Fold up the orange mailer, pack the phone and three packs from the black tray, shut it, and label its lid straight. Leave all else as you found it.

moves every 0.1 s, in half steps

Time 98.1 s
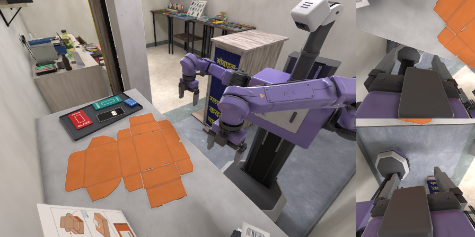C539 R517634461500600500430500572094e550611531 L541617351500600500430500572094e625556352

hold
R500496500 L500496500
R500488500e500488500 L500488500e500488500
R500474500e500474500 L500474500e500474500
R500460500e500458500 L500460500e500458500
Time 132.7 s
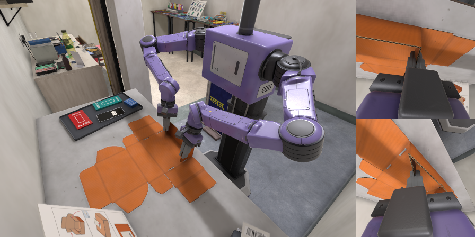C539 R486648418489597480599511500002e464572504 L508651378474594480559500419006e580577331

R449496507489588493500e500498516
R450496513488586495500e500496520
R452496519488586495500e500494524
R455498524490586495500e499496526
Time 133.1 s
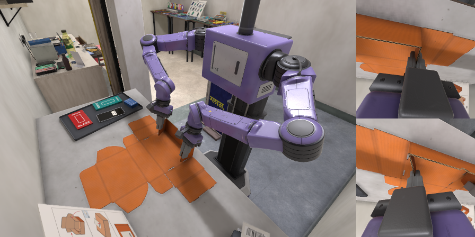C539 R478647420483597482587506451002e464571507 L508651378474594480559500419006e580577331

R459498528490582495500e502498522
R467500527492570495500
R476500524492556497500
R485500515496534498500
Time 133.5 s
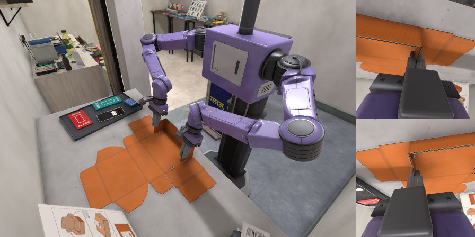C539 R473647424480597485562500421002e464570510 L508651378474594480559500419006e580577331

R493500507498516500500
hold
hold
hold
R500500500500498502533
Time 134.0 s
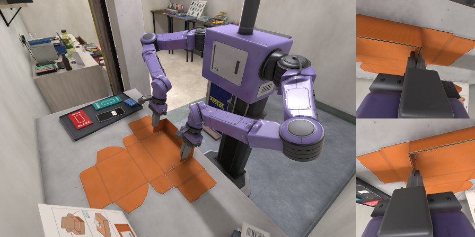C539 R473647425479597485558500419002e464570511 L508651377474594480559500419006e580577331

hold
hold
R500500500500500500500
hold
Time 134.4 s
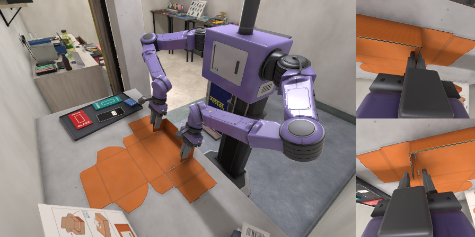C539 R473647425479597485559500419035e464570511 L508651377474595481559500419006e581577331

hold
R500496500
R496474498503500494500
R490450495507506487500
R476436498507526473500e498468502
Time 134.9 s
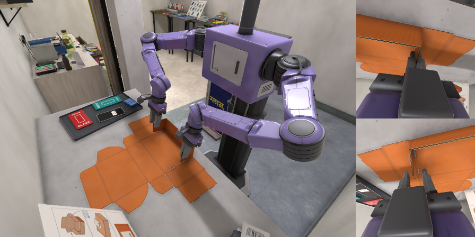C539 R472644424482597487558500419035e464568511 L508651377474595481559500419006e581577331

R463438504502550462500e500476516
R453450511498572456500e501482528
R448464517494582455500e505490535
R448474519494586457500e505494535 L500504500502500496500
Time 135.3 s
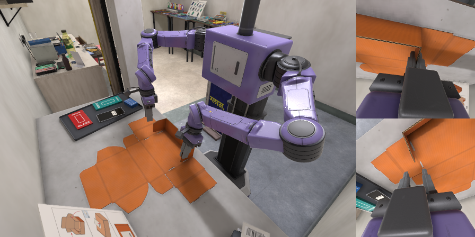C539 R465635426500599490526490404035e464565514 L508651377474595481559500419006e581577331

R450480519492586457500e506498537 L498506498507500491500
R452486519492586457500e507502535 L498510498509500487500
R452486515494586457500e508504537 L496512498511500485500
R457490512494586455500 L496512498511500485500
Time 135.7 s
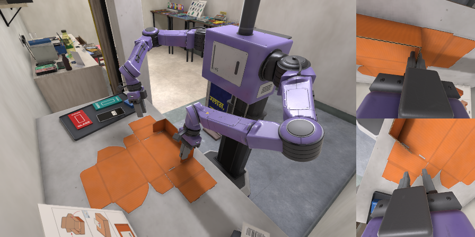C539 R457632429517597481474486404035e465564520 L508652377480597485559500419006e580577332

R461494508497582451500 L498512498511498487500
R468498503497580447500 L508510503511498493500
R470500499497578443500 L519508510510500499500
R475502494498576441500 L532506519512500503500
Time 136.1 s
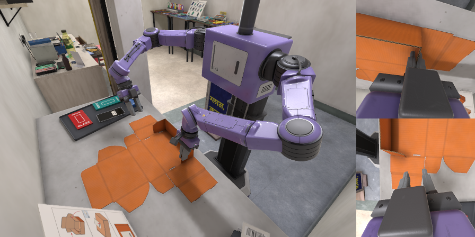C539 R451631430532589467431498427035e466566523 L509653377486599491559501420006e580577332

R477502492498576440500 L540504524513500507500
R479504490498574440500e505528511 L546504527513500507500e551512489
R481506488496574437500 L545504529515500508500
R483510484496572435500 L545504529515500508500
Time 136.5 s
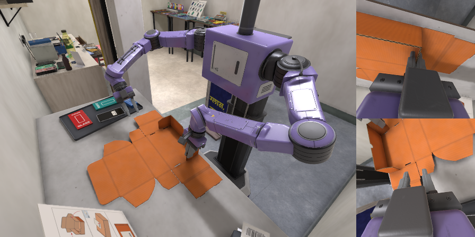C539 R448632428543575449411526462035e467569525 L515653381481598497559509420006e587578330

R486512483494570433500 L545504529515500510500
R486512481494568433500 L545504529515500510500
R488514481494568433500 L543504528515500510500
R488514479496568433500 L532504521
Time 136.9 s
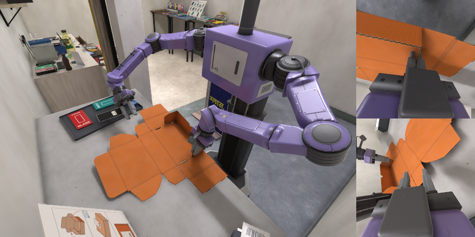C539 R446634425545558432417555492035e468574527 L521653385477597504558517420006e596578328

R488514479494568433500
R486516479495568431500
R484520478495570431500
R482526476495570431500
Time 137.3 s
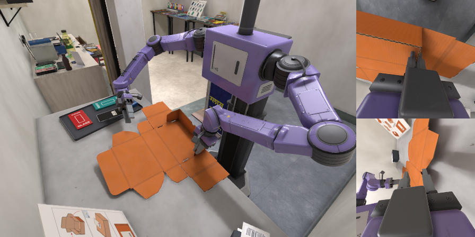C539 R443637421531538413451585520035e470578530 L524653386475597506558520421006e598578328

R480532474496566437500 L504504502
R476540474496548453500e509542493
R474546475499528472500e504542478
R480536482
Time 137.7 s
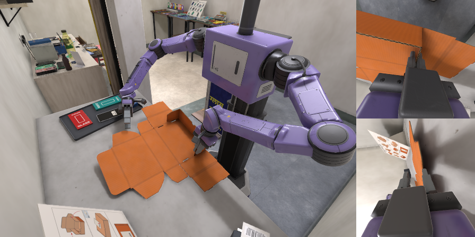C539 R440643417514529405486595528035e472584530 L524653387474596506558521421006e598578328

hold
hold
hold
hold
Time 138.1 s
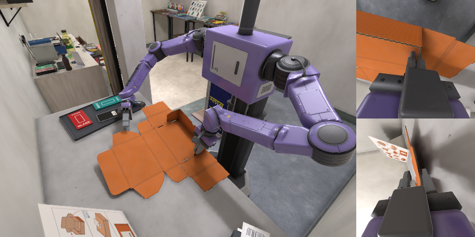C539 R438645416512529405488595528035e472587528 L524653387475596506558521421006e598578328

R508500505500504502500
R513500507500508502500
R515504495498508502500
R510508477
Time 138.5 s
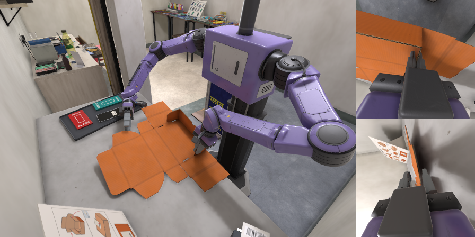C539 R440645417509529405488595528035e473587530 L524653387475597506558520421006e598578328

R506514454
R506518440
R507520432
R507520432
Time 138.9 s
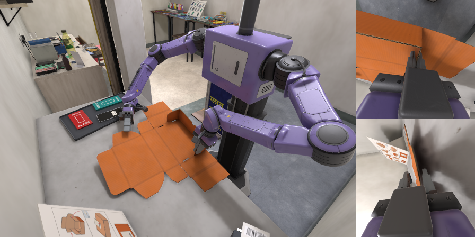C539 R441648408509528404488596527035e472590524 L524653387475597506558520421006e598578328

R507520430
R506516434500500502500
R507496450495498508500
R507474471490498515500 L502506502
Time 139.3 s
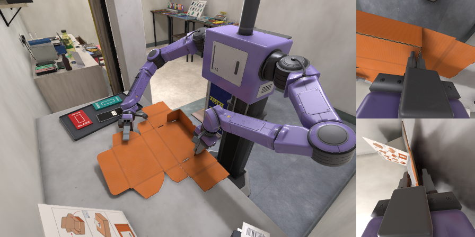C539 R442651398509528404488596527035e471594515 L524653387475597506558520421006e598578328

R509460489486496521500
R511456495486494523500
R510458499486490525500
R512460499486484525500 L502506504500500498500
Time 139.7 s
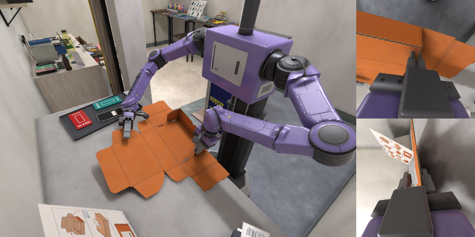C539 R443644396509522403474595519035e472594516 L524653386474596507558521421006e598578328

R512466503484480525500 L500508504496500496500
R511472507482478522500 L500508504495500493500
R511476511480480520500 L499508506491500493500
R511480513480480520500 L497508506491500491500
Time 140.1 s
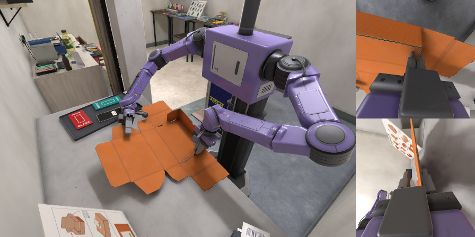C539 R445639397516515402462592508035e472595517 L524653387476597505558519421006e596578328

R513480513480480522500 L497508506489498491500
R515482515480480522500 L497510506489498489500
R515484515480482522500 L498510504489498489500
R514486517480482522500 L498512504491500489500e465510509
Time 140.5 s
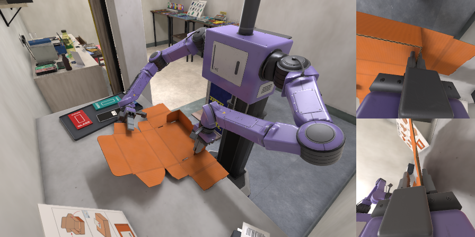C539 R448636399527506404449586491035e473597516 L524653388479598498559511420006e590578329

R514488519478482524500 L498512504491500489500
R514488521478482524500 L498512504491498489500
R516488522478480524500 L498512502491498491500
R518484522480480524500 L500514502491498493500
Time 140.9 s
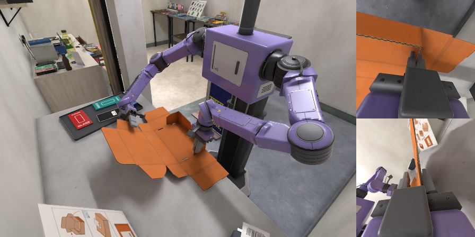C539 R450634403536498407440576475035e474599515 L524653388484598493559504419006e586579330

R520482522481480526500
R522478520483482529500
R524476518487482529500 L500514500
R526474519489482531500e499492514
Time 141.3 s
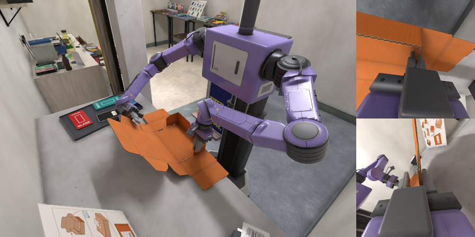C539 R454631406547496412432563461035e474598516 L524653388485598491559501419006e584579331

R528476519489482531500e498490516
R528478519489482529500 L500514500498498498500
R519486514492488521500
hold
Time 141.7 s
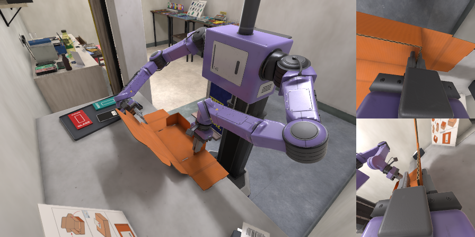C539 R458627409555499416428550452035e473596518 L523653388485598490559501419006e583579331

hold
hold
R500500498500500500465
hold
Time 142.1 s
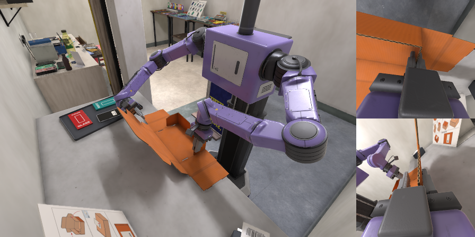C539 R458627410556500417427547451023e473596519 L523653388486599490558500419006e583579331

hold
hold
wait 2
R510498505498500504500
R519494512493500511500
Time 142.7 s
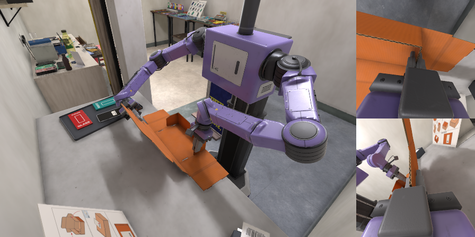C539 R458626410556500417426546450006e473596519 L523653388486599490558500419006e583578331

R528494519486498519500
R538492524482498522500 L502512498
R543496528482498524500
R547496529484498523500
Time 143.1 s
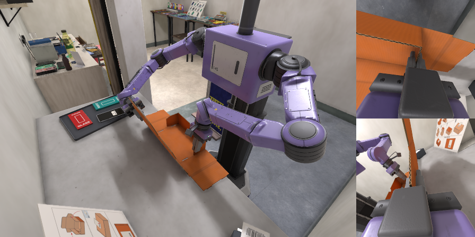C539 R463625413556499417421532447006e475595525 L523653389486599490558500419006e583578331

R549500531488498519500
R549504531493498511500
R549510531495498508500
R549514531498498504500
